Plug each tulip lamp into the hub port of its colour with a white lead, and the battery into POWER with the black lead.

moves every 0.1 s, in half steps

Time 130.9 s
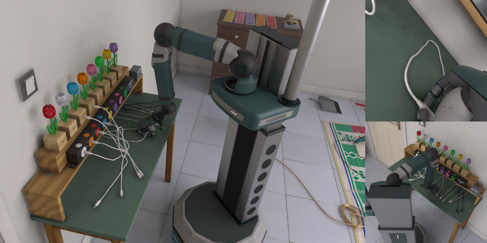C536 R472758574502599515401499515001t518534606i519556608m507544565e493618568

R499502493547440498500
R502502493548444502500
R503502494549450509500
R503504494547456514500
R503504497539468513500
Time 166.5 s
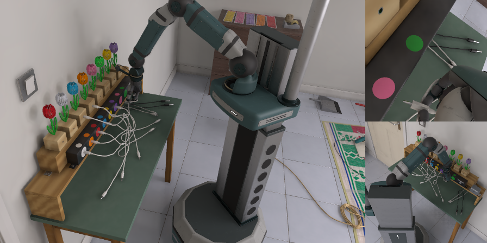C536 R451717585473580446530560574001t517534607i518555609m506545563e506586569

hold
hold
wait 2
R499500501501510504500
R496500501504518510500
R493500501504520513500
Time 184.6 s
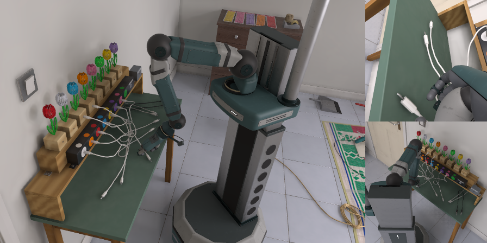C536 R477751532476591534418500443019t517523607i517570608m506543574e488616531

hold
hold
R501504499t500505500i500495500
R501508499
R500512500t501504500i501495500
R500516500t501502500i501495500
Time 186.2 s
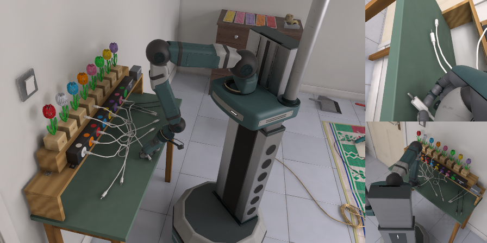C536 R477756532477591534418500443001t517533606i519555608m506543573e488621531

R498502504490512495500t501504498i501496498m500500497
R497502511482526489500m500500497
R494500517471542486500m500500497
R492500521461556487500m500500497
R495502518458562490500
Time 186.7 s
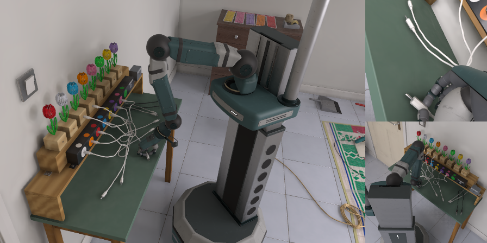C536 R476757535496599515403499477000t518534606i519556608m506543568e488618536

R498502515458564492500t500502499m500500497
R499502511458562498500
R502502509457560504500
R503502506467548506500m500501498
R503502503476534506500
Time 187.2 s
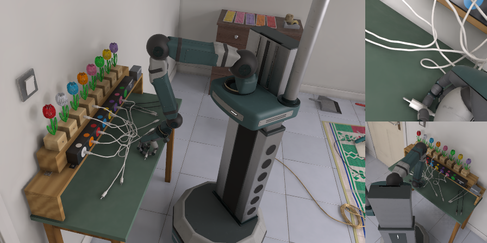C536 R476757535494598480404500529000t518534606i519555608m506544565e487620541

R501502501487518504500
hold
hold
hold
R500486500t500503499i501495497
R501468499t500506497i501492495
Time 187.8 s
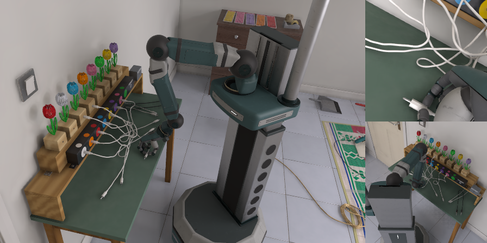C536 R477756535492597477406501533001t518534606i519555608m506544564e487620542

R506442492496504498500t500507497i501491495
R509420486490508495500t500508497i501490495m500500499
R505404490485516492500
R497396497481526491500
R487394509475536487500t501509496i502491494m500501499
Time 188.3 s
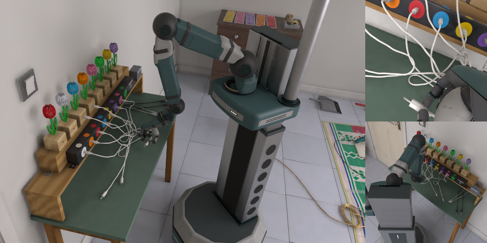C536 R478734533494594468411509544000t518534607i519554609m506544563e495596541

R478396520472546485500
R466402528470554484500
R457412536468560483500
R453428540470564482500
R447442543470566482500
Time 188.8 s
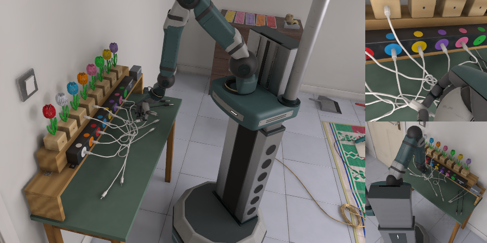C536 R468708540484584448448538576001t518534607i519554609m506545563e514569545

R441456545473566482500
R435464548475566482500
R424472550478562485500
R413480552482556486500
R411488548486546488500
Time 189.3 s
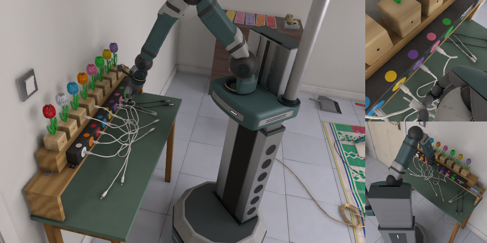C536 R447699552464576445504560580001t518534607i519554609m506545563e515569549

R419494541491534490500
R441498530495522494500
R464500517497512500500
R485500508
hold
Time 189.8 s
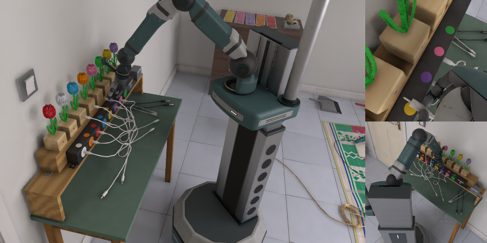C536 R433698559457575449522563574001t518534607i519554609m506545563e509575551

R500500500500500500500
hold
hold
R498498504501494501500
R495494507503490503500
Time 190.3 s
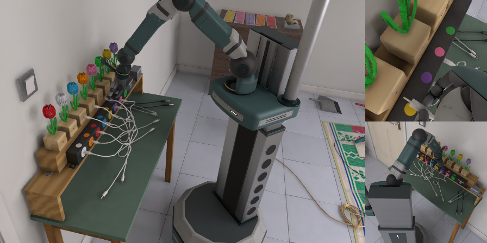C536 R432698559458575449520563575001t518534607i519554609m506545563e509575552

R491494508503492503500
R490494507501494501500
R490498504
R490500504
R491500502
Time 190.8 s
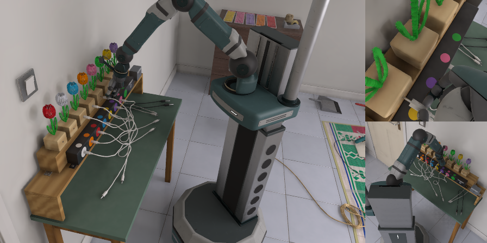C536 R430697561459575448516562577001t518534607i519554609m506545563e509576552

R494500503
R496498501500500500500
R496498501
R493500501
R493500501
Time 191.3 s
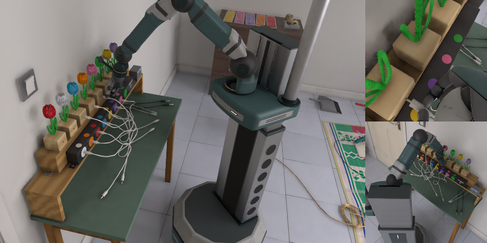C536 R429697561460575448516562577001t518534607i519554609m506545563e508576552

hold
hold
R496500501500506506500
R497498500498512510500
R500498500498514510500
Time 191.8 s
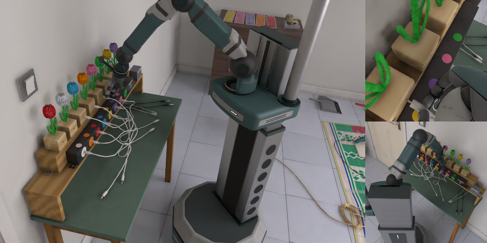C536 R428696561455573449517563576001t517534607i519554609m506545563e509576552

R500498500498514510500t501508496i502490493
hold
R499498501500502503500
R499498501
hold
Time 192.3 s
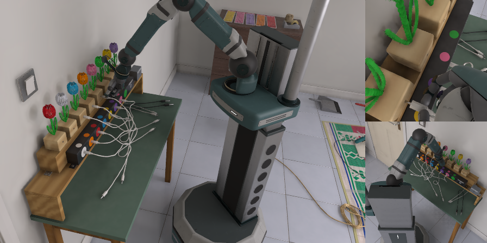C536 R428696561448571452519564574001t517534607i522555609m506545563e510575552

hold
R499496499t502510495i499488491
R499494499t504516492i501483487m500499501
R494494500t504518490i502481485
R489496502
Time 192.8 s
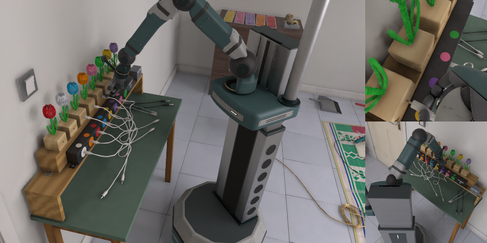C536 R428696561448571452519564574000t517535607i519555609m506544563e510575552

R484498503t504518490m500500499
R480498505
R477498505
R473496506
R476496506
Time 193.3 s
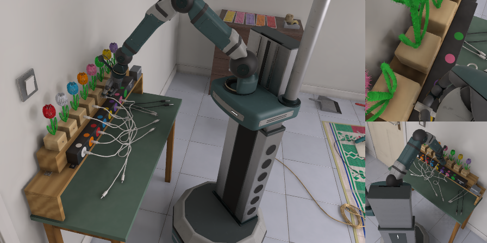C536 R425696561449571452519565574000t516535606i519555609m506545562e508577552

hold
hold
hold
hold
hold
R494496500t504512494i503485490
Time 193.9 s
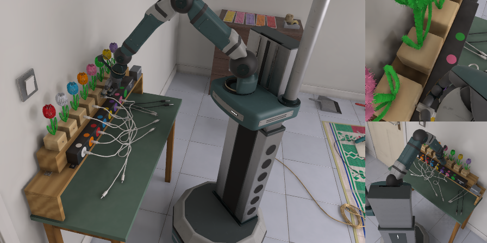C536 R424696562448571452519565574000t515535606i519555609m506545562e508577552

R500496500t501504499i501495498
R501496499t500498500i500501500
Rt499496501i499503500
R503500497500502503500t499494501i499506499m500500501
R510504496498506507500t501494500i499509498m500499505
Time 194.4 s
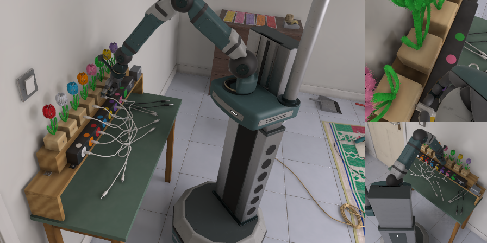C536 R424695561447570452519565574005t515532607i518559610m506545563e508576552

R519506494498512513500t502498499m500499506
R522508494498514515500i500503499m500500506
R519508494497512514500m500500506
R513504494498508510500i500499500m500500505
Ri500499500m500500504
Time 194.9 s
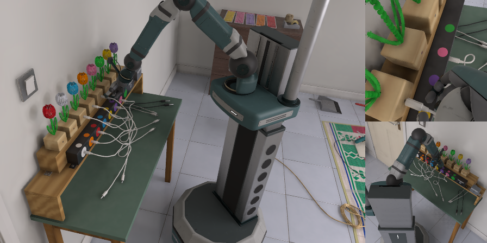C536 R428697560435562457518569570009t517530606i518565608m506543572e510574551

R503500500
R501502501500500500500
hold
Rt501504500i501495500
R499500499
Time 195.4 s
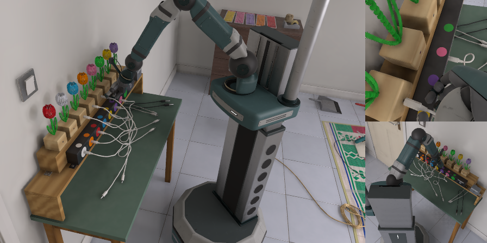C536 R429697560434562457518569570008t517531606i518563608m506544574e510574551

Rt500504500i500495500
Ri500495500
Rt500502500i501495500
Rt500502500i501495500
Rt500497500i500495500
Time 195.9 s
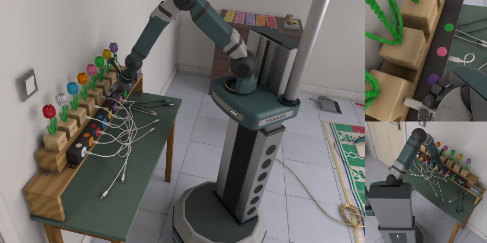C536 R429697560434562457518569570000t518535606i519555608m506544574e510574551

Rt500497500i500495499
Rt501504498i501495497
Rt502517492i503487490m500500497
Rt503522487i504483486
R500500500t503522486i505481485m500500497
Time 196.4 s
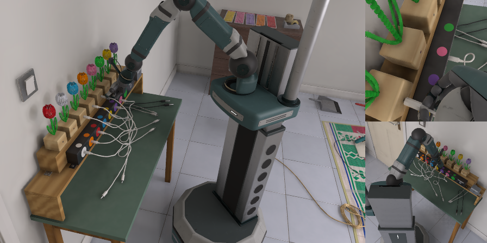C536 R429697560434562457518569570000t518535606i519553608m507544572e510574551

Rt503522486m500500497
Rt503523485i505479484m500500497
Rt503524484i505479483m500500497
Rm500500497
R497498503m500500497
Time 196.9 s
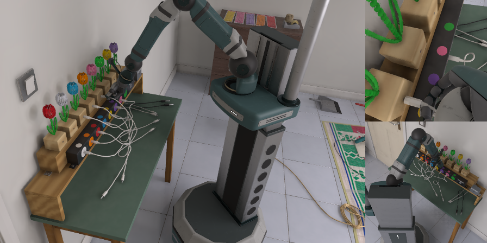C536 R429697560434562457518569570000t518539605i519551607m507544568e510574551

R495496507t504523484i506478480m500500497
R488494508t505526480i506477478m500500497
R481492509i506476477
R476492509t506526479m500501498
R476492509t506527479i507476476
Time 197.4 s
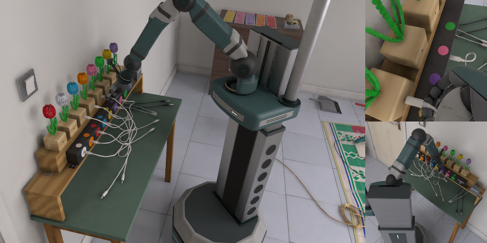C536 R428698560435562457519569570000t517541605i520549608m507545563e509575551

R477490507
Rt507527478
Ri507475475
hold
hold
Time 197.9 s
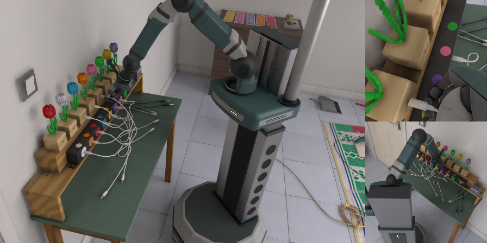C536 R426698560434562457519569570000t513543606i520549608m507545562e509576551

R494488500t510526478
R497490497
R487492501t510526477
R477492505
R478488506t511521481i506478477
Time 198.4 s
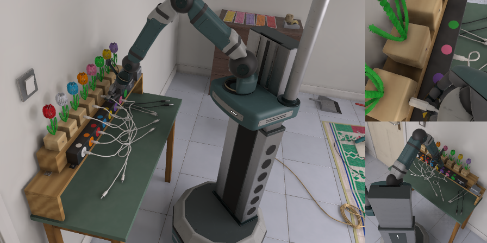C536 R425699560435562457519569570000t511551603i520544605m507545561e508577551

R484484506t511519483i505480479
hold
hold
R494486505
R497488506
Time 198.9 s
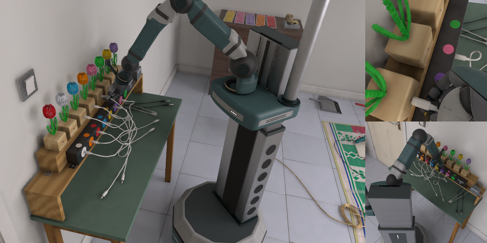C536 R425699559434562457518569570000t511553603i520544605m507545561e508577551

R488488505
R480488508
R480486508
hold
Ri505481480
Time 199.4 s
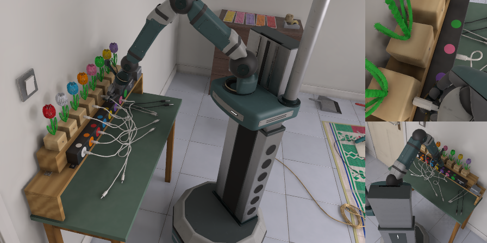C536 R424699559434562457518569570000t511553602i521544605m506546561e507577551

R484486509
hold
R493486507
R500486506
R501488504
R503486503i505481479
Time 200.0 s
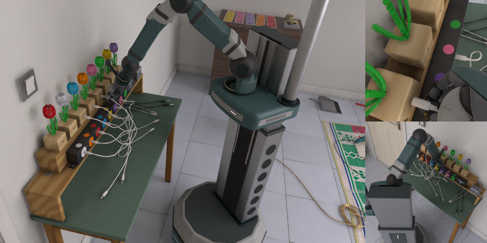C536 R425699559434561457518569570000t511553603i520544606m507546561e508577551

hold
R501488501
hold
R501488504
hold
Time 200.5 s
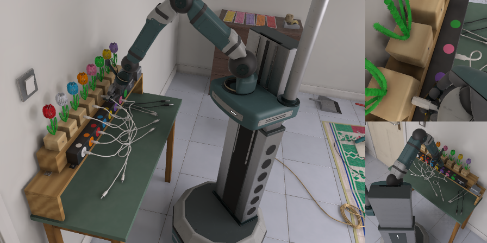C536 R425699559434562456518569570000t511553603i520544606m507546562e508576550

Rt509509491i503489487m500499504
Rt507492500i500506498m500498507
Rt504480505i498518502m499498511
Rt504479505i497519502m499499510
Ri497519501m499500510
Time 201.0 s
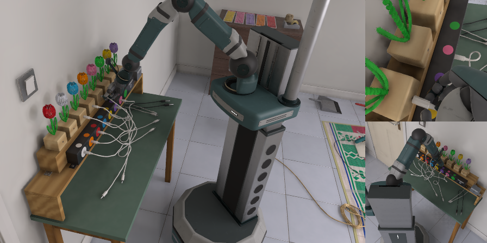C536 R425697559434561457517569570004t514534607i518562608m506544571e509576550

Rt505491500i498509500m500499507
Rt503497499i500501500m500500505
Ri500497500m500501505
Rt500501500
R500508500t500501500i500498500
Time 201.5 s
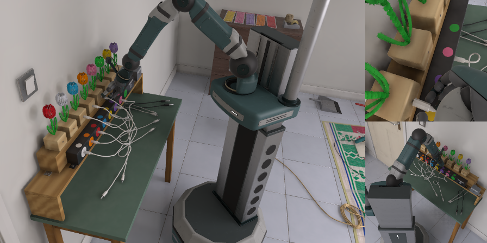C536 R425696560434561457517569570009t518529607i517565608m506543574e509575551

R501506501500496494500
R501504501502492490500
R504504502503490489500
R507504502503490489500
R504502502502494493500
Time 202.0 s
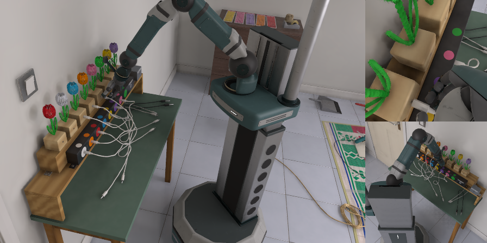C536 R426697561442567454517566573009t518530607i517565608m506544578e509575551

Rm500500499
Rm500500498
hold
Rm500500498
hold
R501502499
hold
R500502500
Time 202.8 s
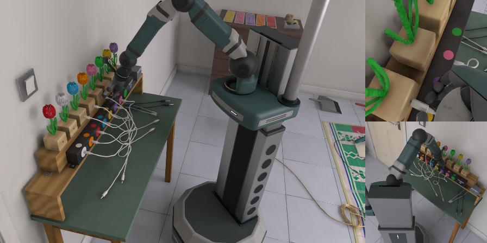C536 R426697560442567453517566573009t518530607i518564608m506544575e509576551

hold
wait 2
Rt500505500i501495500
hold
Ri501495500
Rt500497500i500495500
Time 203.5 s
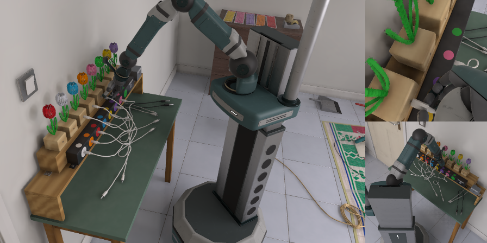C536 R426697560442567453517566573003t518533607i519559608m506544575e509576551

Ri500495500
Ri500495500
Rt500502499i500498499
Rt501506497i501496497m500500497
Rt501509496i502494495
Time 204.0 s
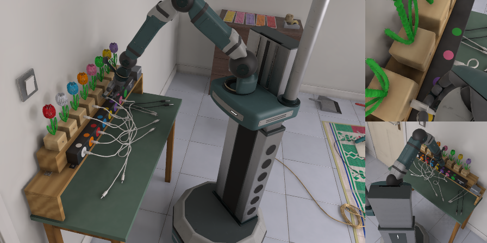C536 R426697561442567453517566573002t518532606i519555608m506544574e509576551

Ri502493495m500500497
Rt500508497i501492496m500500497
Rm500500497
Rm500500497
Rm500500497
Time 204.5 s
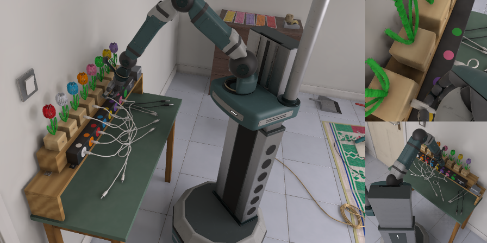C536 R426697561442567453517566573000t517534606i519555608m506544569e509576551

hold
Rt501507496m500500497
hold
Rm500500497
hold
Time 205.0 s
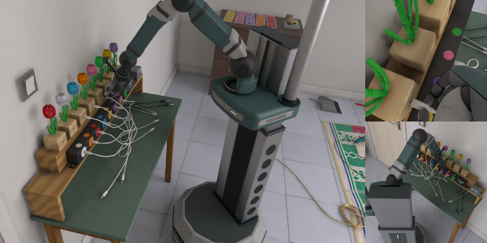C536 R426697561442567453517566573000t518534606i519555608m506544565e509576551

hold
R497498500t502514493i503485491m500501500
R494498500t503523485i505478483m500501501
Rt504526482i506476480m500501500
R494498500500500500500t504527481i506475479
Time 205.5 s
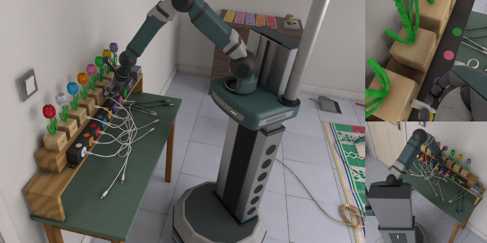C536 R426697561442567453518566573000t517535605i519554607m506545564e509576551

hold
Rm500500499
hold
R493498501
R490498501
hold
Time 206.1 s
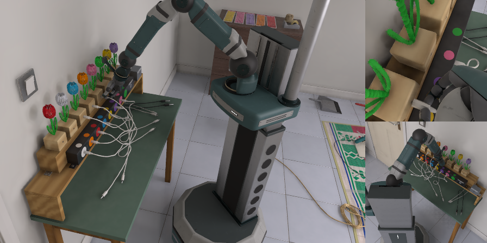C536 R426697561442567454518566573000t517536605i519555607m506545563e508576551

hold
R489496499
R486496499
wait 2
R483496499
hold
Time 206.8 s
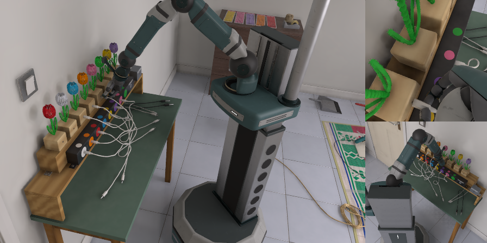C536 R425697561442567454518566573000t516537605i519555607m506545563e508576551

R483496499
hold
Rt505525483i506475480
hold
R489496499
R493496498
R499496496
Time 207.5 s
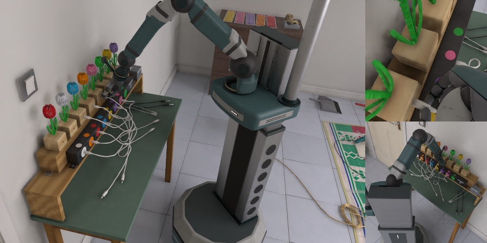C536 R425697561442567454518566573000t517537605i519555607m506545563e508576551

R502496496
Rt505525483i507474478
R500496497
hold
R501498499500498500500
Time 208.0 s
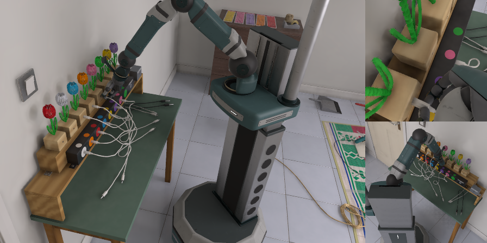C536 R425697560442567453518566573000t519537605i519555608m506545563e509576551

hold
Rt502520488i505479484
Rt501507497i502491496
Rt500499500i500501500
Rt500497500i500502499
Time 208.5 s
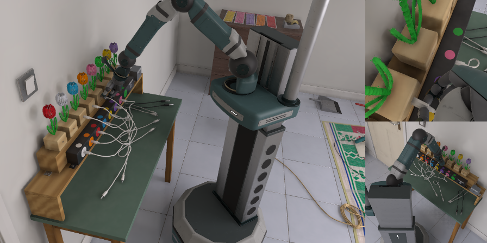C536 R425697560443567453518566573000t519536605i519557609m506545563e509576551

R499498499t500495501i499503499
Rt498487499i498515498m500499505
Rt498489501i497516498m500499506
Rt498493501i498511499m500500507
R500500503500500500500i499502500m500500506
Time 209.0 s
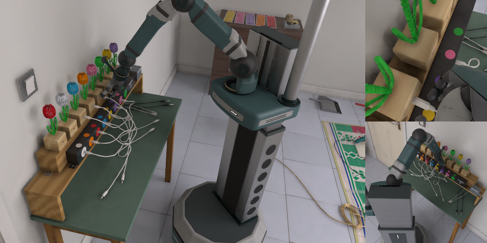C536 R425696560443567453517566573020t517523606i517573607m506544569e509576551

Ri500498500m500500505
hold
Rm500500502
R503498500
R510490496i500499501
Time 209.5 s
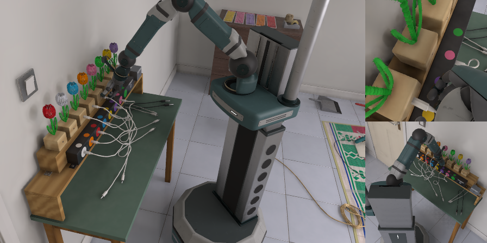C536 R426696560443567453517566573020t517523607i517571607m506544574e509575551

R522482491501498501500
R548474475503492503500
R571472459504486504500
R589480449507482505500
R596490442507478505500
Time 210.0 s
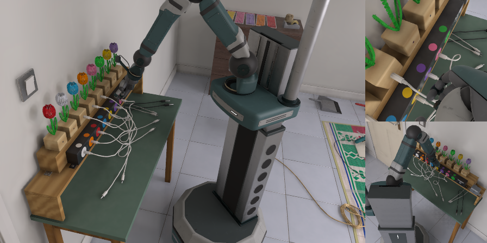C536 R443690551446567449506563577019t517523607i517571608m506544574e519565547

R595498435508474506500
R591504428510470508500
R578508416511462509500
R561512404511456512500
R535518393512450513500
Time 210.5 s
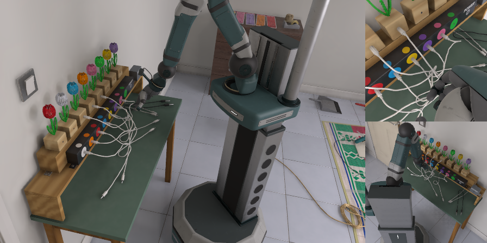C536 R465692529459568439473555579019t517523607i517570608m506544574e527559540

R513522386513446515500
R490524382513448515500
R474524383512450516500
R464528384512452516500
R459532386512454519500
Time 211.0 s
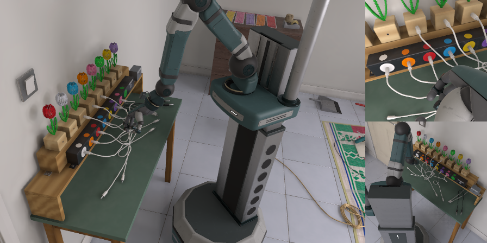C536 R461699499479572433431538562019t517523607i517570608m506544574e518567525

R456540392512458519500
R457548396512460519500
R462564405510464520500
R470580419510468520500
R476596444509474519500
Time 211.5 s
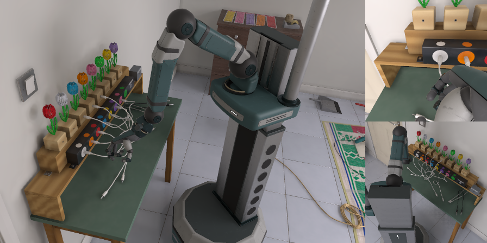C536 R452717475489576436409517537019t517523607i517570608m506544574e506586510

R480608467509482516500
R475614485508488515500
R466612496506492513500
R455602504506494513500
R451588509507496510500
